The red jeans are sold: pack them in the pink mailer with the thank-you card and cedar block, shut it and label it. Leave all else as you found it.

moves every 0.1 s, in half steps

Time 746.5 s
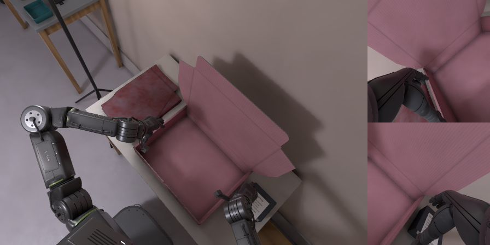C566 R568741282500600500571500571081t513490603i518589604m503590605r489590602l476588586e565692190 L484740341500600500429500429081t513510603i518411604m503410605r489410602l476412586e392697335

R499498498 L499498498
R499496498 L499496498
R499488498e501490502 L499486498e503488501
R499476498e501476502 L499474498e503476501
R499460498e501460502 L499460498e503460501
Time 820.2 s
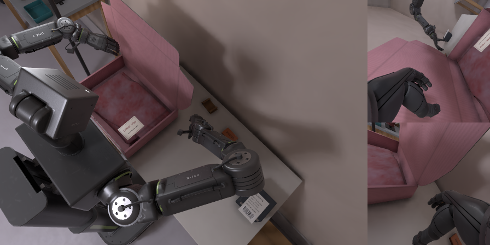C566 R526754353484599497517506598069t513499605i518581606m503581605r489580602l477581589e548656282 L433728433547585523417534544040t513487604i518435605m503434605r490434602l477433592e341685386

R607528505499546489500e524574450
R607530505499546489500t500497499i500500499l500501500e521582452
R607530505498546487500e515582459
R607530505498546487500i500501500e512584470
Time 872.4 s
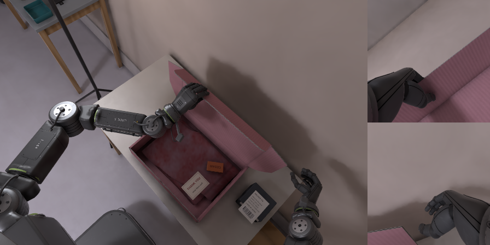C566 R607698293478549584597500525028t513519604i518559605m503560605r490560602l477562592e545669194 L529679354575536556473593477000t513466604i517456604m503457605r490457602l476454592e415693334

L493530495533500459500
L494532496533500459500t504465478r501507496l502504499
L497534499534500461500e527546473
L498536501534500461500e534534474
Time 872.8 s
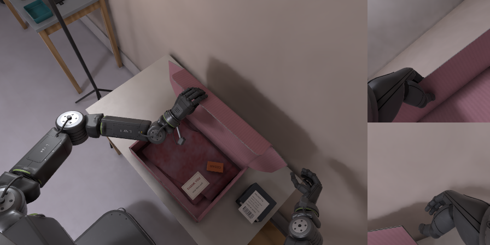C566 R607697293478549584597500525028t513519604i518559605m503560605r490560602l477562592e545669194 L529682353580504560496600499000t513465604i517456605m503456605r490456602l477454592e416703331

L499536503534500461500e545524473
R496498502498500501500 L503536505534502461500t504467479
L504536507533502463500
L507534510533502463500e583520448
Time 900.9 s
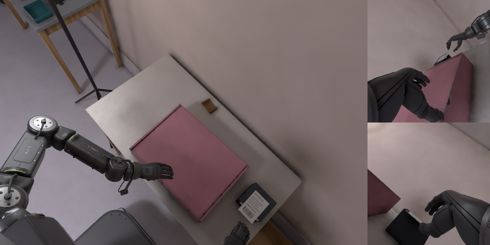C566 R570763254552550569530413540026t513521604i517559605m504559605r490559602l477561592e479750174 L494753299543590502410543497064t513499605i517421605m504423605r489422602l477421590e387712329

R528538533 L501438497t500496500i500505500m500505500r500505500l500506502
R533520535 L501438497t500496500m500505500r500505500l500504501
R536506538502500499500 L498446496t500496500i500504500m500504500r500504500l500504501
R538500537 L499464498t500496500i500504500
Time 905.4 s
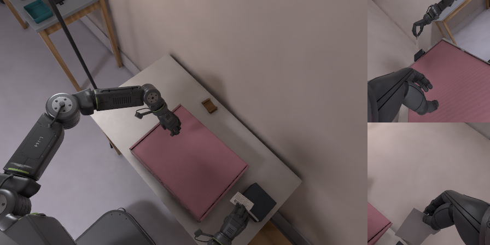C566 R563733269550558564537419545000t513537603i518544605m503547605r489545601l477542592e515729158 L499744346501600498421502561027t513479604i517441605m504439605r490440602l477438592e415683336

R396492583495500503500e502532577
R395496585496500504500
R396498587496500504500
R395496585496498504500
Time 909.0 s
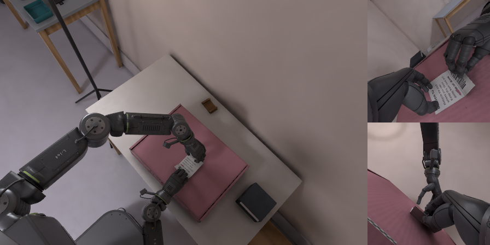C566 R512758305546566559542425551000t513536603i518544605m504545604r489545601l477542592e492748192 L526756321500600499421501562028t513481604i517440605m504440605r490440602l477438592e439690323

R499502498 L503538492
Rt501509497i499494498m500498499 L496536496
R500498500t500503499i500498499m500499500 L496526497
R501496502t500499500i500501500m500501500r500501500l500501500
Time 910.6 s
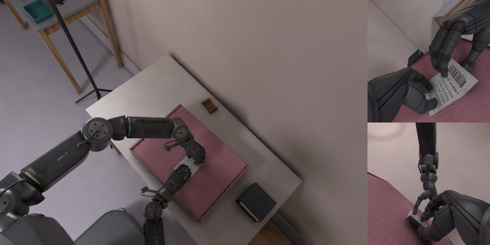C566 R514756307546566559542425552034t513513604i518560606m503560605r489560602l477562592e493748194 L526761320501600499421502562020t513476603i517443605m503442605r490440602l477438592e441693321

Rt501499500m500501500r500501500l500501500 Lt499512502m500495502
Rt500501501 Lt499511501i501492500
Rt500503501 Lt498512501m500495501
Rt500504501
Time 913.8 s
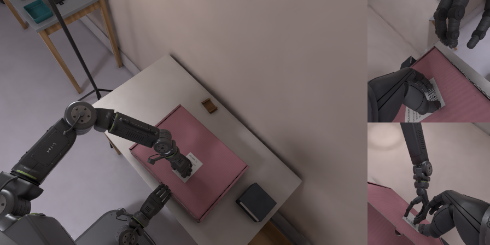C566 R494747285546567559542425552032t512517605i518562606m503562605r489562602l477564592e484750175 L511759307501600499422501562032t517483605i518439605m503439605r490439602l477437592e428685331

R529486459t500498500i500502500m500502500r500502500l500502500 L448444526t498502500l500498500
R539484447t500494500i500505500m500506500r500506500l500506500 L435444535t496503499i500496500m500496500r500496500l500496500e434458528
R543484443t500498500i500502500m500502500r500501500l500501500 L427448538t496501499i500498500m500498500r500498500l500497500
R549482440t500493500i500507500m500506500r500506500l500506500 L420450542t497505500i500494500m500494500r500494500l500494500
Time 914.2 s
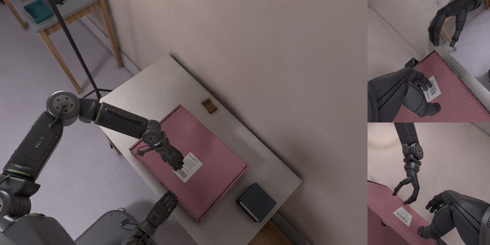C566 R500744276546567559542425552040t512513605i518566606m503566605r489566602l477568592e490746167 L500750313501600499422501562038t514486604i518435605m504435605r490435602l477433592e417678336

R551480437t500498500i500501500m500501500r500501500l500501500 L415450544t499502500i500498500m500498500r500498500l500498500
R552480434t500494500i500506500m500506500r500506500l500506499 L410448549t499507500i500493500m500493500r500493500l500493500
R549480438t500492500i500507500m500508500r500508500l500506499e549448436 L409450550t500502500i500498500m500499500r500498500l500498500e402478510
R534486456m500507500l500506499e536460455 L409450550t500507500i500493500m500494500r500493500l501496500e404478505
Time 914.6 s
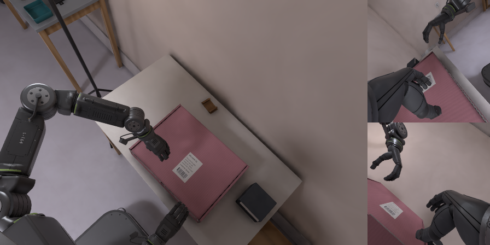C566 R509741266546567559542425552055t512506605i518573606m503574605r489574602l477576591e497739155 L485741321501600499422501562048t513491605i518430605m504430605r489430602l477428592e401674339

R518490478e521478479 L415454544t500506500i500494500m500494500r500494500l501497499
Rl500501500e506496495 L438468533i500495500
L466482517l500497499
R499500498
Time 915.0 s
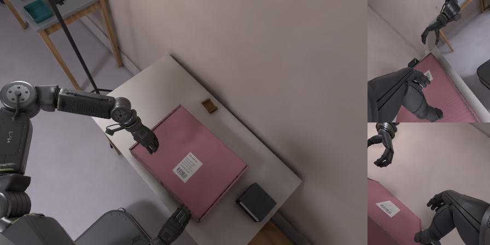C566 R510740264546566559542425552060t512503605i518575606m503575605r489576602l477577591e500736153 L476736327501600499422501562059t513496605i518425605m504424605r489424602l477423591e388671339

hold
hold
hold
hold
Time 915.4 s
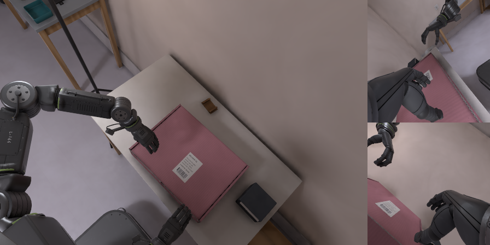C566 R511741264546566559542425552060t512503605i518575606m503575605r489576602l477577591e500736153 L476736327501600499422501562060t513497605i518425605m504424605r489424602l477423591e388671339

hold
hold
hold
hold
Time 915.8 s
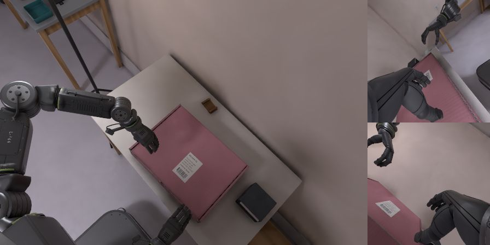C566 R511741264546566559542425552060t512503605i518575606m503575605r489576602l477577591e500736153 L476736327501600499422501562060t513497605i518425605m504424605r489424602l477423591e388671339

hold
hold
hold
hold
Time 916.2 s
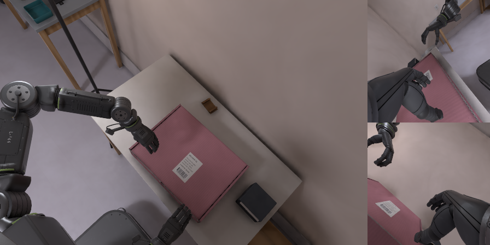C566 R511741264546566559542425552060t512503605i518575606m503575605r489576602l477577591e500736153 L476736327501600499422501562060t513497605i518425605m504424605r489424602l477423591e388671339

done
